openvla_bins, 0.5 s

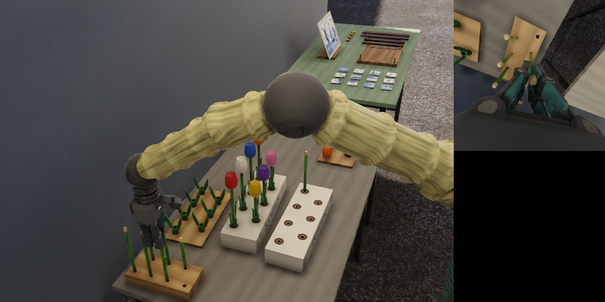R -195 243 1241, 5 85 53, -28 52 -81, 8. Base. Camera 1043, -5 -85 -53

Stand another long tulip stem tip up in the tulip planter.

136 55 93 128 128 128 0 128 128 128
